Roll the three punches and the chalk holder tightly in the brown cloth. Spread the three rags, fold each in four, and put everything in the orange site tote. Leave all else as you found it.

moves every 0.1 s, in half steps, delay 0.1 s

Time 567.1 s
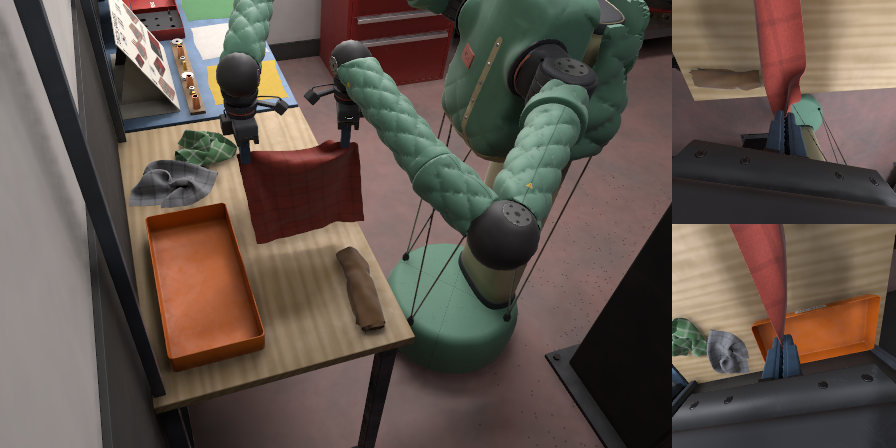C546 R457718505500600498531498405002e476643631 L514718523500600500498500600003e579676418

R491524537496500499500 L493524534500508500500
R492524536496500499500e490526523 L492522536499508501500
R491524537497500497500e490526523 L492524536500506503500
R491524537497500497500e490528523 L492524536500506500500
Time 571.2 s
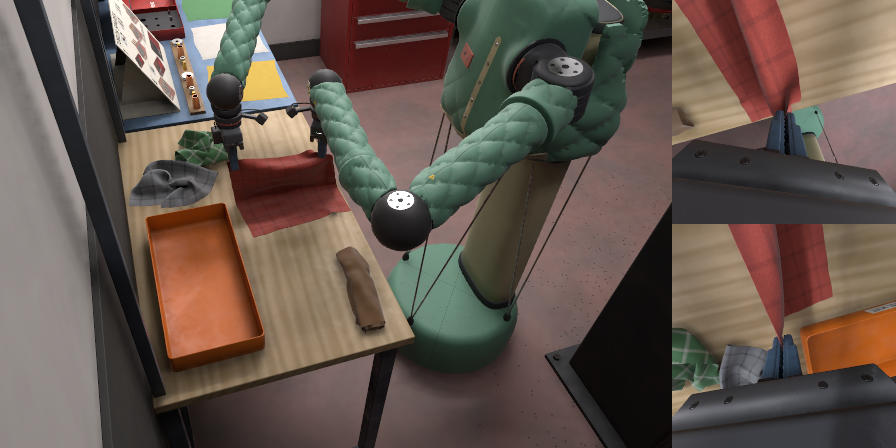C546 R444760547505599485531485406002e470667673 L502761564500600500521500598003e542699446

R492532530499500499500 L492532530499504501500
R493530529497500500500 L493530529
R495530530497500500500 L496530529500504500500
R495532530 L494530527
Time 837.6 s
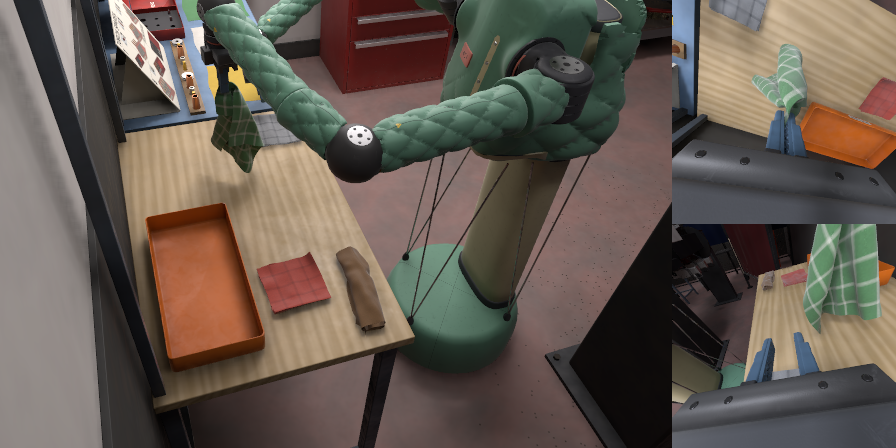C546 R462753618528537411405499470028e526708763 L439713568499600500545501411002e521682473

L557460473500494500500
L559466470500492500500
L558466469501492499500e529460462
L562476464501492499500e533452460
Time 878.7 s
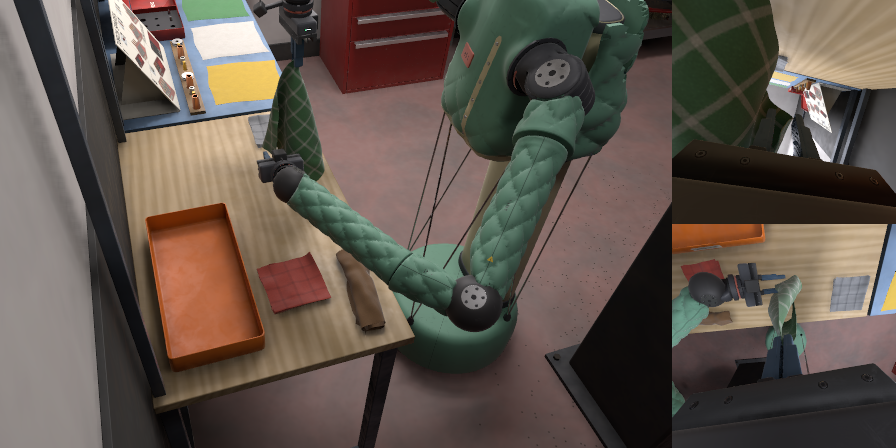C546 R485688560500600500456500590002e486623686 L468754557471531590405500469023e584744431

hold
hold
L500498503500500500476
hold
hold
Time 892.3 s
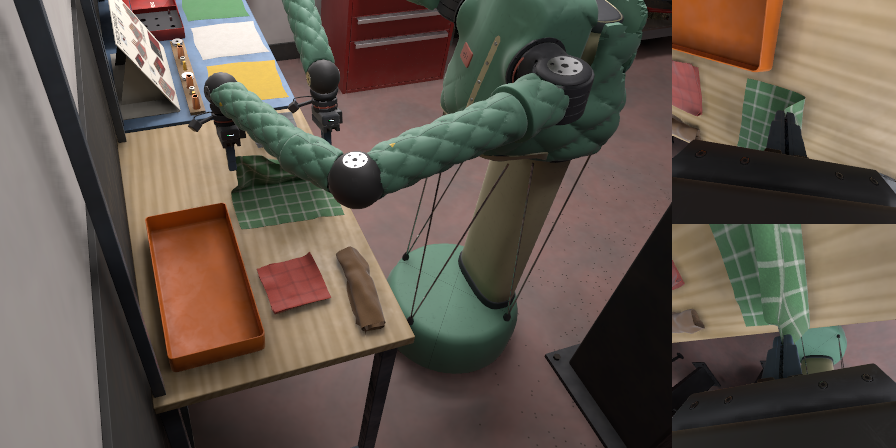C546 R506765572509596472471529591002e477662699 L442765551509596472470529591002e522699473

R496528523496500499500e507528525 L497526524493500499500
R497526521496500499500e507526528 L496526523493500499500
R496526523494500497500e510530531 L494524522494500497500
R494524522494500497500e510528531 L496522523496500499500
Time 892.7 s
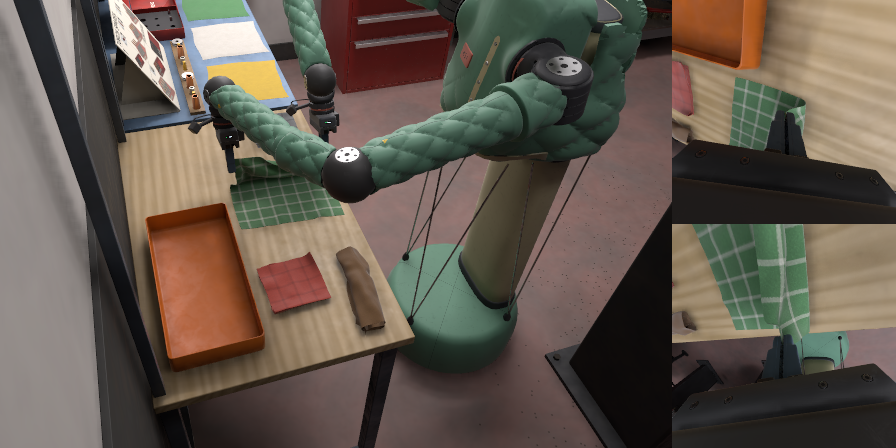C546 R504772577510594469471533590002e479667706 L440772557510594468471534590002e519702480

R494524522493502499500e512528532 L496524523494500500500
R496524523493500499500 L496524523493500499500
R497526524494500497500 L496524523494500497500
R494526524494500497500 L496524526494500497500
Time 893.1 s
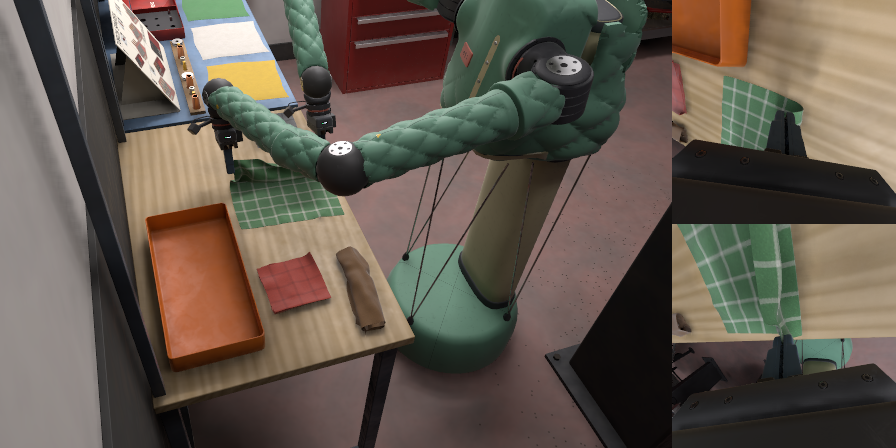C546 R502777582511593464472538588002e481672713 L438777562511593464471538588002e516704487

R494524524493500499500 L494522524493500499500
R494522524493500499500 L493522526493502499500
R496520526e516516527 L494520524e483512555
R496518526496500499500 L494518524496500499500
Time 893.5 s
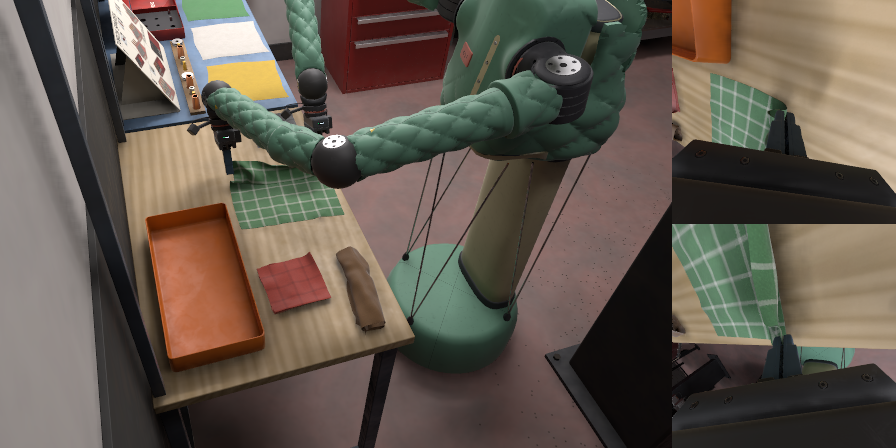C546 R501783587513591460472542586002e485677721 L437783567513591460473542586002e513707496

R494518527496500499500e522532538 L493516526496500499500
R493518529494500497500e527544545 L493516532496500499500
R492514530e528538541 L493512532494500500500
R493510526496500499500e520518529 L494510527
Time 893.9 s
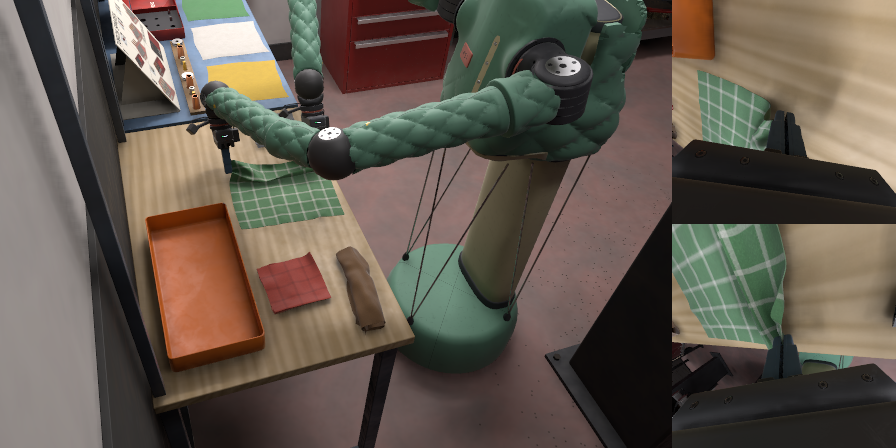C546 R499787594514589457473545585002e490682729 L435787573514589457473545585002e511708504

R498508520e512510516 L497508519497500500500
R499504510 L499504510
R502502504
L501496501
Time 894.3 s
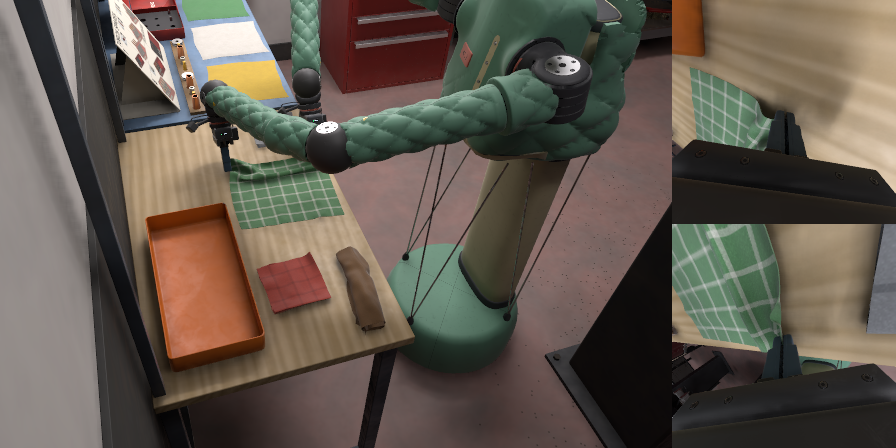C546 R497789597514588456473547584002e494685734 L433789577514588455473547584002e510710510

hold
hold
hold
hold
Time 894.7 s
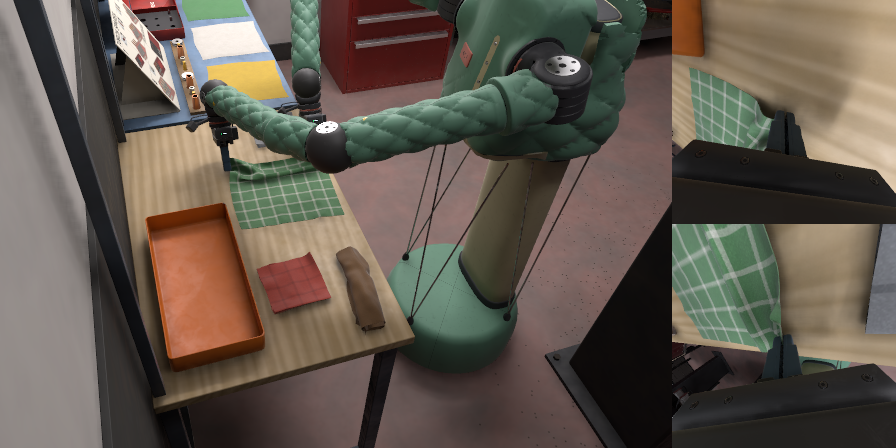C546 R497789598514589456473547584002e494685735 L433789578514588455473547584002e509709511

hold
hold
L503496497
R503498497 L504496496
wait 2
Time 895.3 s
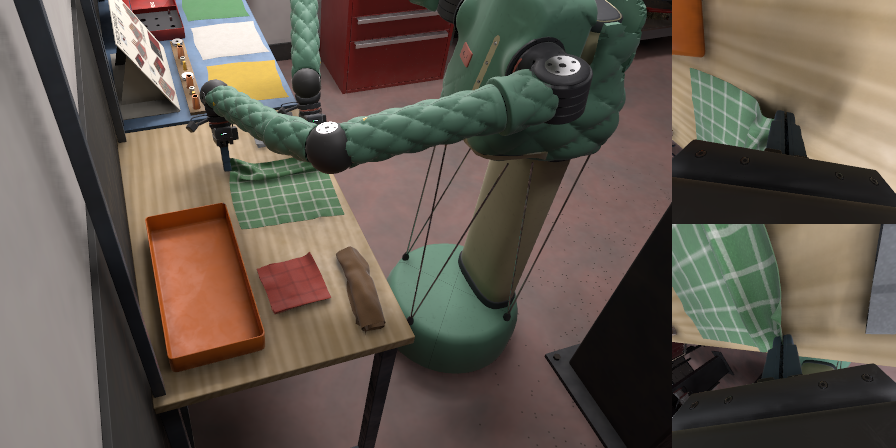C546 R497789597514589456473547584002e494685735 L433789577514588455473547584002e510709510

R504496498
hold
L503498500
R503498503497500500500 L501498501499500499500
R502498504 L499496504
R500498508496500499500 L498496509496500499500
R502496510496500499500 L499496510494500497500
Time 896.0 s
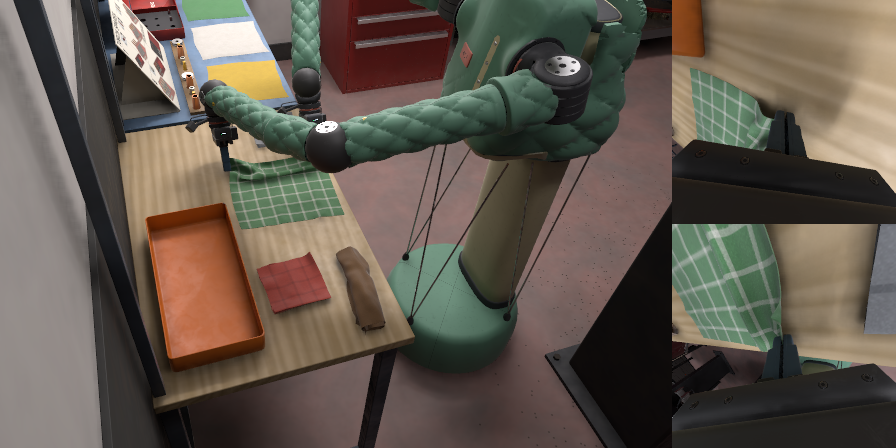C546 R497789598514588455473548584002e495685736 L433789578514588455473548584002e509710512

R502496513494502497500 L499496510494500497500
R502496513493500499500 L498496511494500500500
R501498511493500499500 L496496510493500499500
R501498514494500497500 L496496510494500497500
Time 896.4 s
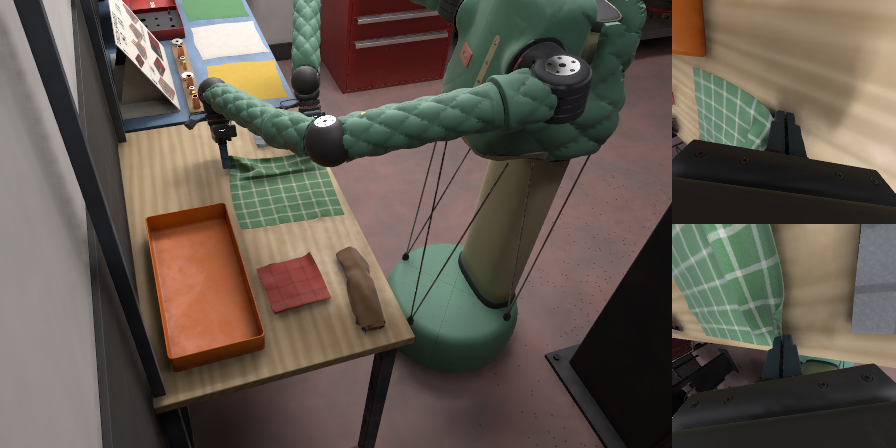C546 R497789601515586451474551582002e498686740 L432789580516586451474551582002e508710517

R501496514494500497500 L496496513494500497500
R501496511493500499500 L498496511494500497500
R501496511 L499496510494500500500
R500496508496500499500 L498496509496500499500
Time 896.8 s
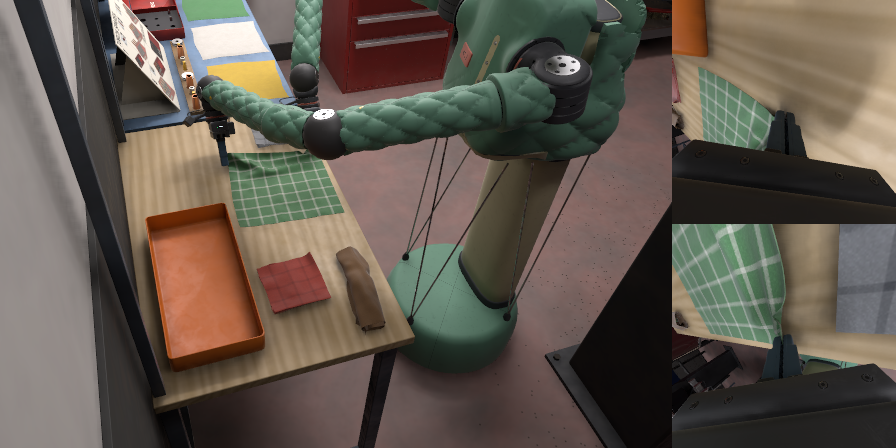C546 R496789604517583447475555579002e502687745 L431789583517583447475555579002e507710523

R502496504
R503498503 L501496501
L503498500499500501500
hold
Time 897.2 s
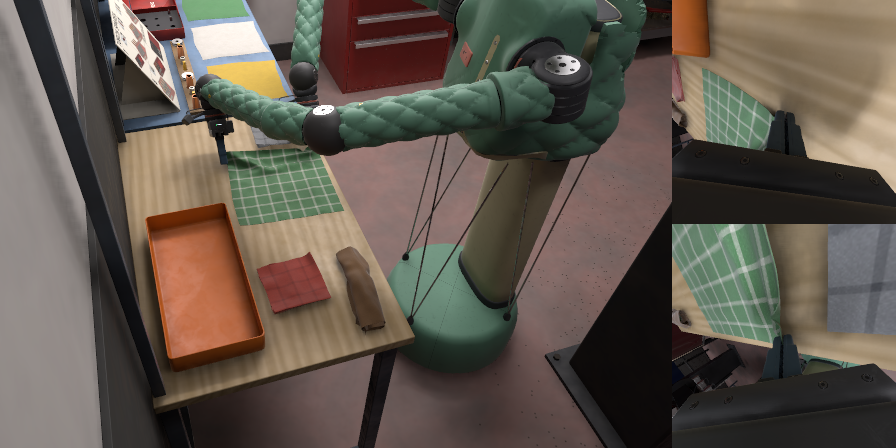C546 R496788605517582445475557578002e504688747 L430789584518582446475557578002e507710526

L503496500
hold
hold
hold
